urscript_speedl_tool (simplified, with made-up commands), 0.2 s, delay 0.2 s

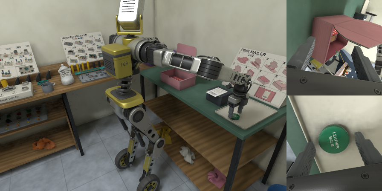R 486 610 842, 1 100 1, 87 -1 49, 69. L 184 490 1602, 45 50 -74, 27 -87 -41, 64. Base. Camera 642, -3 48 87, 100 6 0

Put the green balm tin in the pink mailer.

right: speedl(in_tool([0.000, 0.000, 0.012, 0.00, 0.00, 0.00]), a=5)
right: rq_move(96)
left: speedl(in_tool([0.000, 0.000, 0.000, 0.00, 0.00, 0.00]), a=5)
left: rq_move(106)
set_base([0.000, 0.000, 0.00])
